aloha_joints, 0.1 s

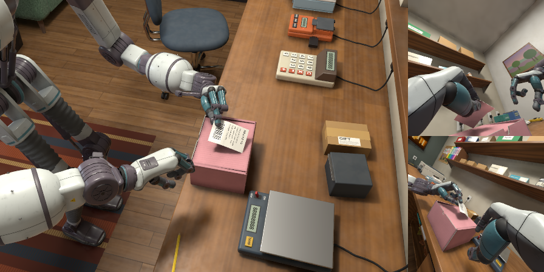R joints 37 71 -40 124 51 -15 10, 599 -209 897, 36 34 -87, 64 59 50, 29, tips 22 24 153, 22 92 155, 9 54 93. L joints 26 20 -18 101 137 -37 -94, 646 -1 917, 42 -88 -24, -31 11 -95, 0, tips 22 -51 152, 25 -67 155, 9 -56 80. Torso joints 477. Base. Camera 835 -764 1743, -19 63 -75, 96 29 0
[0.458, 0.342, -0.316, 1.770, 2.396, -0.639, -1.644, 0.00, 0.022, -0.051, 0.152, 0.025, -0.067, 0.155, 0.009, -0.056, 0.080, 0.653, 1.232, -0.690, 2.168, 0.894, -0.265, 0.177, 0.24, 0.022, 0.024, 0.153, 0.022, 0.092, 0.155, 0.009, 0.054, 0.093, 0.477, 0.000, 0.000, 0.000]

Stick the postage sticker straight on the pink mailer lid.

[0.474, 0.397, -0.355, 1.796, 2.361, -0.594, -1.627, 0.00, 0.024, -0.055, 0.151, 0.025, -0.062, 0.153, 0.009, -0.055, 0.081, 0.654, 1.233, -0.690, 2.167, 0.894, -0.265, 0.176, 0.24, 0.022, 0.024, 0.153, 0.022, 0.091, 0.155, 0.009, 0.054, 0.093, 0.477, 0.000, 0.000, 0.000]
